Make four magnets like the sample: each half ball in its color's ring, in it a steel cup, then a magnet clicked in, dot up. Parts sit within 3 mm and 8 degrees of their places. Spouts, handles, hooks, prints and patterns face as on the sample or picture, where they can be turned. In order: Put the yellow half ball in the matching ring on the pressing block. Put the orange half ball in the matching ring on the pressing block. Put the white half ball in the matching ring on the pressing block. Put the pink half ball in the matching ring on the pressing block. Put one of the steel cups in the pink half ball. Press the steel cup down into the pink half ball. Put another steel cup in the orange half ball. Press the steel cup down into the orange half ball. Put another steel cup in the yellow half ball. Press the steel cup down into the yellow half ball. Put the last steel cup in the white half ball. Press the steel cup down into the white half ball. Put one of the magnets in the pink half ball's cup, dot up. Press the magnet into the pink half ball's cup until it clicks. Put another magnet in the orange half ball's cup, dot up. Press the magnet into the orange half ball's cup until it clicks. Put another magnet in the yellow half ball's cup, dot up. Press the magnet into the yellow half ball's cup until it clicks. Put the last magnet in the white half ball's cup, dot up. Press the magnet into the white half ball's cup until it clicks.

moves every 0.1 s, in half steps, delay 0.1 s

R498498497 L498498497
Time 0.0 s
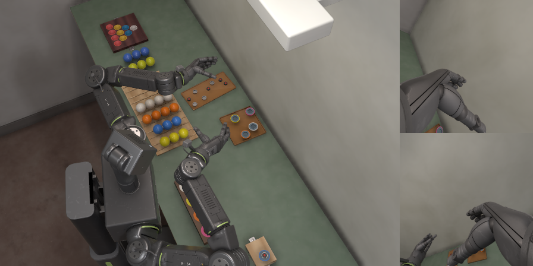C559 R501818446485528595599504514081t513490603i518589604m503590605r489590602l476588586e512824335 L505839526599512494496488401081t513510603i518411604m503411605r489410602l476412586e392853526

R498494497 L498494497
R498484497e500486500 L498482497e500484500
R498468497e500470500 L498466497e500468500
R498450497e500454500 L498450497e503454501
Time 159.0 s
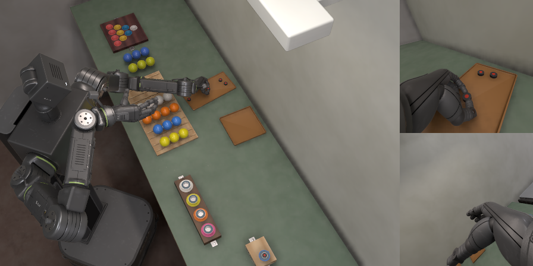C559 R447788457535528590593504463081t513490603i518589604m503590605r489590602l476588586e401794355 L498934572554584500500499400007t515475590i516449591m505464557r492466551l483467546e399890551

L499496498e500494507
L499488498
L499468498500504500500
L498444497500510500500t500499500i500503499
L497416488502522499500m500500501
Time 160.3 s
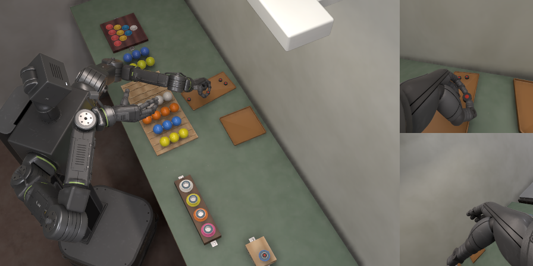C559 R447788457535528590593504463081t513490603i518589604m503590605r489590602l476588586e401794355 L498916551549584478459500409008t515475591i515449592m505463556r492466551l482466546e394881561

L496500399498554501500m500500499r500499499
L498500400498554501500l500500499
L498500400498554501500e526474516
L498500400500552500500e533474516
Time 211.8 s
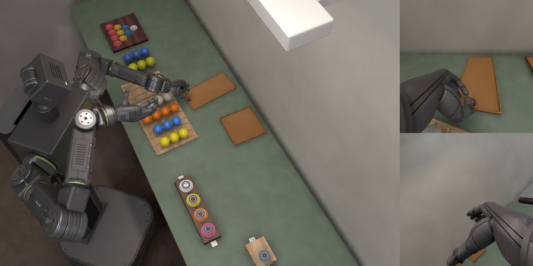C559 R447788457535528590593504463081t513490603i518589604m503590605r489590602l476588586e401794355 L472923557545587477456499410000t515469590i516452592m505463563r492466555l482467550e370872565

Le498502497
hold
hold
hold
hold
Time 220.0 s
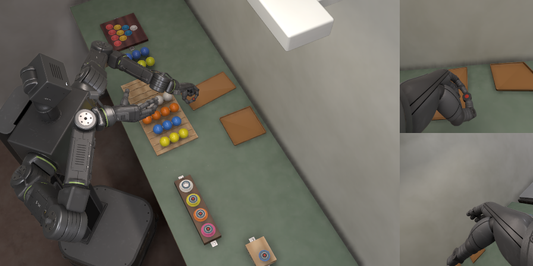C559 R447788457535528590593504463081t513490603i518589604m503590605r489590602l476588586e401794355 L482909536537587467435500424007t515475590i515449592m505463557r492465550l482466546e384866571

L485502350497542499500m500500499l500499499
L485502350498544501500
L487500349498544501500
L487500349500546500500
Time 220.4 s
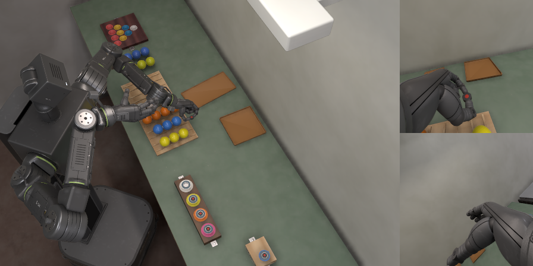C559 R447788457535528590593504463081t513490603i518589604m503590605r489590602l476588586e401794355 L480910513529587460419500441007t515475590i515449592m505463556r492465550l482466545e393868570

L487500349500546500500e576542458
L486500348499544498500e572552446
L486500348497544499500
L486500348497542499500
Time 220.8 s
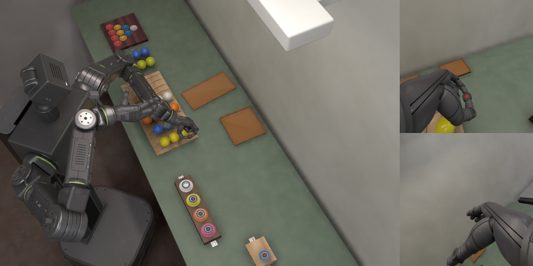C559 R447788457535528590593504463081t513490603i518589604m503590605r489590602l476588586e401794355 L478910489519587454408500462007t515475590i515449592m505463556r492465550l482465545e404875564

L488500346498542501500
L487500345500540500500
L488502346500536500500
L487514356499532498500
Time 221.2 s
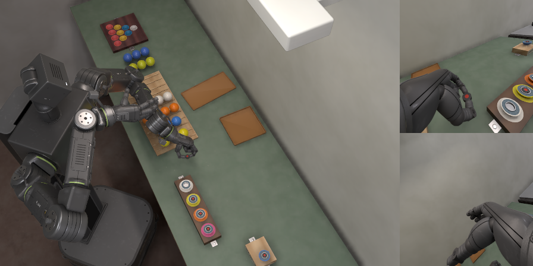C559 R447788457535528590593504463081t513490603i518589604m503590605r489590602l476588586e401794355 L476910465508587451402499483007t515475590i515449592m505463556r492465550l482465545e414886551

L488530373499528498500e535540409
L490548407499522498500
L493562444499516498500
L495560472498510501500
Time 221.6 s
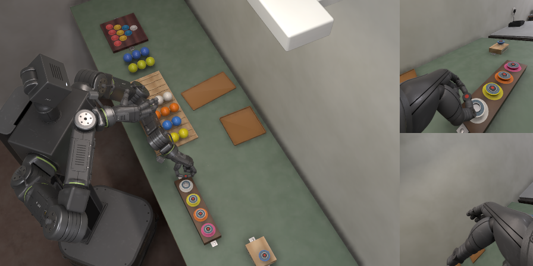C559 R447788457535528590593504463081t513490603i518589604m503590605r489590602l476588586e401793355 L475915446501587450400500497007t515475590i515449592m505463556r492465550l482465545e420893536

L497552488
L498534494
Lt501498500i500503499
Lm500500501r500500501l501501501
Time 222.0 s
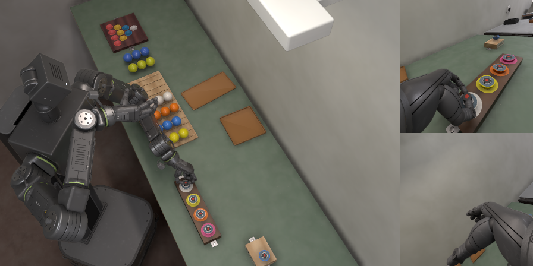C559 R447788457535528590593504463081t513490603i518589604m503590605r489590602l476588586e401794355 L474923444499587450400499500007t515475590i515449592m505463556r492465550l482465545e418895534

hold
hold
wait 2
L498500501
L498504501
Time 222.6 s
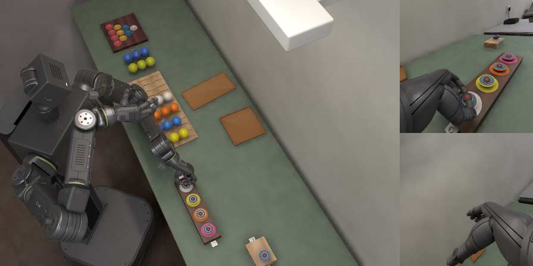C559 R447788457535528590593504463081t513490603i518589604m503590605r489590602l476588586e401794355 L474924444499587450400499500007t515476591i515449592m505463556r492465551l482466546e418895534

L498506501
L498508501
hold
hold
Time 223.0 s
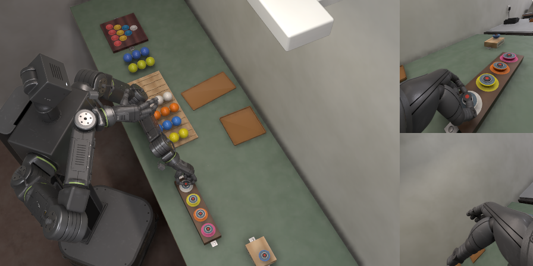C559 R447788457535528590593504463081t513490603i518589604m503590605r489590602l476588586e401794355 L474925444499587450400499500007t515476591i515449592m505463556r492465551l482466546e418895534

hold
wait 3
L498500501
hold
hold
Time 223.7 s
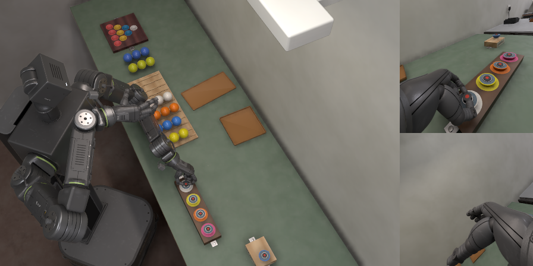C559 R447788457535528590593504463081t513490603i518589604m503590605r489590602l476588586e401794355 L474925444499587450400499500007t516476591i515449592m505463556r492465551l482466546e418895534

hold
Lt499498499i500502499
Lt500499500i500501500
Lt500501500i500499500
Lt500502500
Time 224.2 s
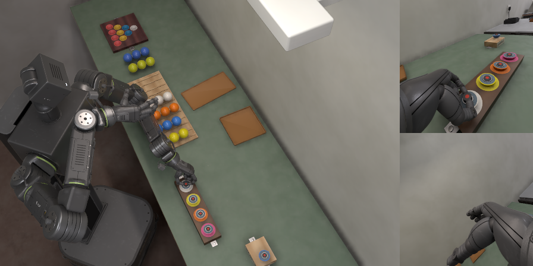C559 R447788457535528590593504463081t513490603i518589604m503590605r489590602l476588586e401794355 L474925444499587450400499500007t516476591i515449592m505463557r492465551l482466546e418895534

Lt500502500i500498500
Lt500503500i500497500
Lt499503500i499496500
L497500499t499502500i499496500m500500501r500500501l500500501
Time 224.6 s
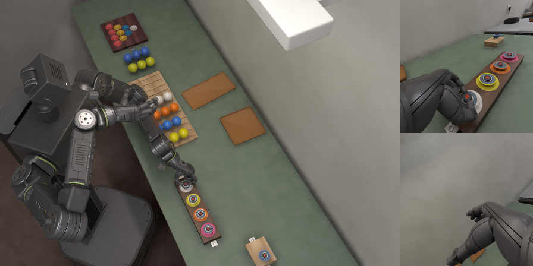C559 R447788457535528590593504463081t513490603i518589604m503590605r489590602l476588586e401794355 L474925444499587450400499500011t516478591i515447592m505463557r492465551l482466546e418895534

Li499496500m500500503r500501502
L496494501t499501500i500496500m500500504r500501503l500501502
L498490501m500500504l500501502
L498488501m500500503l500501502
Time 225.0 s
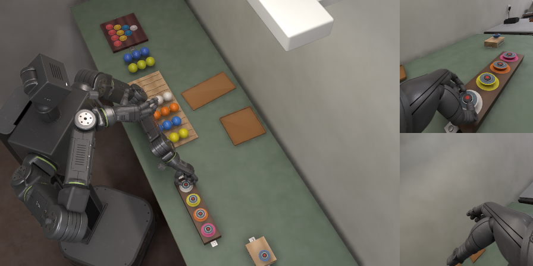C559 R447788457535528590593504463081t513490603i518589604m503590605r489590602l476588586e401794355 L474925444499587450400499500015t515480591i514442592m505463559r492466552l482467547e417895534

Lr500500502
Ll500500501
Ll500500501
hold
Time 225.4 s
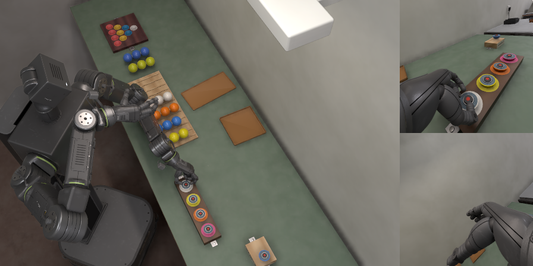C559 R447788457535528590593504463081t513490603i518589604m503590605r489590602l476588586e401794355 L474924444499587450400499500017t514481591i514440592m505463562r492466555l482468549e418895535

hold
L486498500
L474496498
L469498497
L472502497
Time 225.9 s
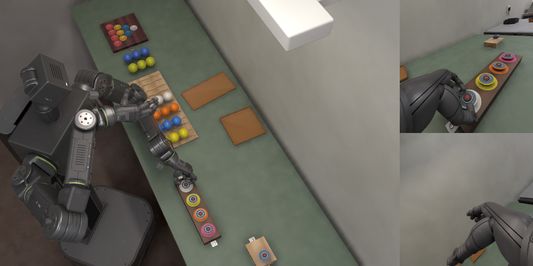C559 R447788457535528590593504463081t513490603i518589604m503590605r489590602l476588586e401794355 L472924444499587450400499500017t514481591i514440592m505463562r492466555l482468550e417895535

L480506499
L487510499
L494512499
L497516499
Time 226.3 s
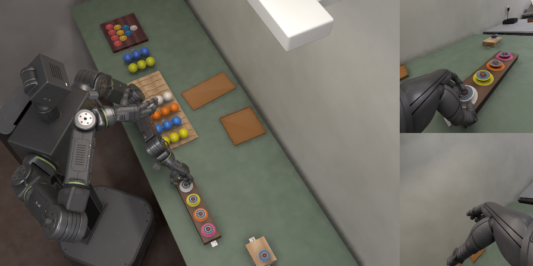C559 R447788457535528590593504463081t513490603i518589604m503590605r489590602l476588586e401794355 L469925444499587450400499500017t514481591i515441591m505463562r492466555l482468550e415896535

L497518499i499500501
L496518501
L496518501
L496516501501500502500i498500503
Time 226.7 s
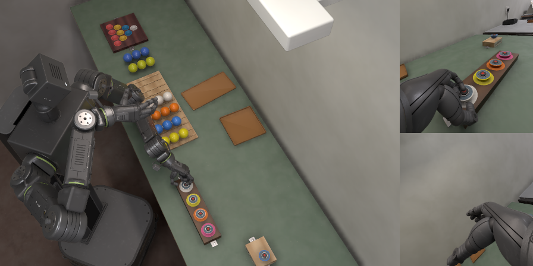C559 R447788457535528590593504463081t513490603i518589604m503590605r489590602l476588586e401794355 L470925444500586450400500500016t514481591i515441589m505463562r492466555l482468550e414896535

L496516501i498500504
hold
hold
L494502502i497499505
L494486502e511496502
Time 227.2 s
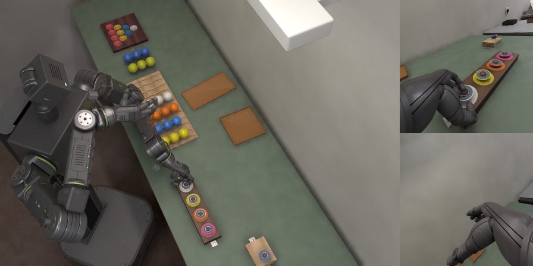C559 R447788457535528590593504463081t513490603i518589604m503590605r489590602l476588586e401794355 L470926444501586450400501500016t514481591i515441589m505463562r492466555l482468550e414896535

L496466501i497499505e517492503
L498446501t499503500i497496504
L511418505t499508500i498491500
L526404514t498509500i499492497
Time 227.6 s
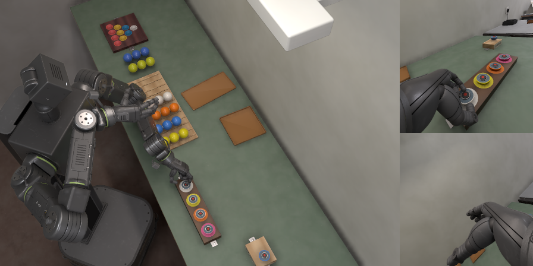C559 R447788457535528590593504463081t513490603i518589604m503590605r489590602l476588586e401794355 L470920444499587450400499500019t514482591i513438595m505463562r492466555l482468550e416895535

L546408522i500495496
L561424529
L562442531t500501500
L558458528
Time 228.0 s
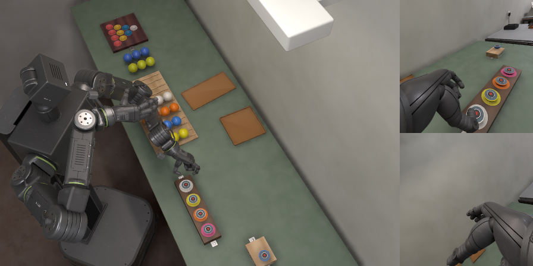C559 R447788457535528590593504463081t513490603i518589604m503590605r489590602l476588586e401793355 L477907448499587450400499500030t512490591i513432591m505463562r492466555l482468550e423891536

L545470523
L533478516
L518486509
L508492504
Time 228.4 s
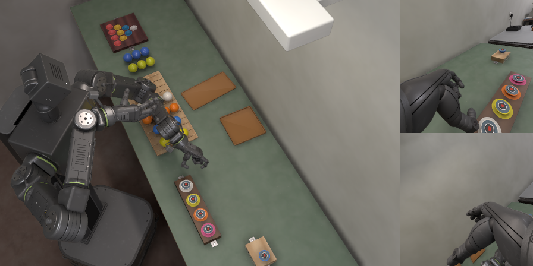C559 R447788457535528590593504463081t513490603i518589604m503590605r489590602l476588586e401793355 L484902451499587450400499500030t512490591i513431591m505463562r492466555l482468550e428888538

hold
hold
hold
hold
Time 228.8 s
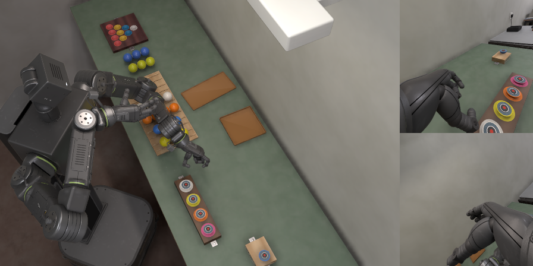C559 R447788457535528590593504463081t513490603i518589604m503590605r489590602l476588586e401793355 L485901451499587450400499500030t512490591i513431591m505463562r492466555l482468550e429887538

hold
hold
hold
hold
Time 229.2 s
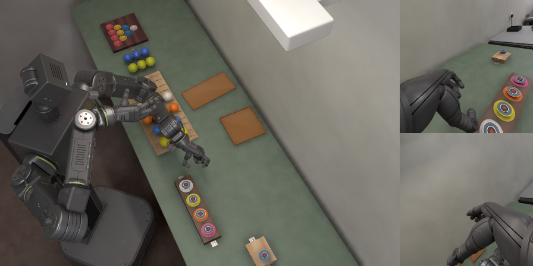C559 R447788457535528590593504463081t513490603i518589604m503590605r489590602l476588586e401793355 L485901451499587450400499500030t512490591i513431591m505463562r492466555l482468550e428887538

hold
hold
hold
hold
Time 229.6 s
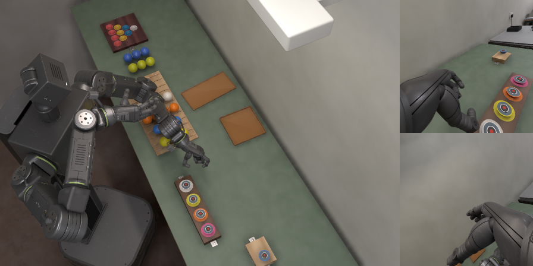C559 R447788457535528590593504463081t513490603i518589604m503590605r489590602l476588586e401793355 L485901451499587450400499500030t512490591i513431591m505463562r492466555l482468550e428887538

done
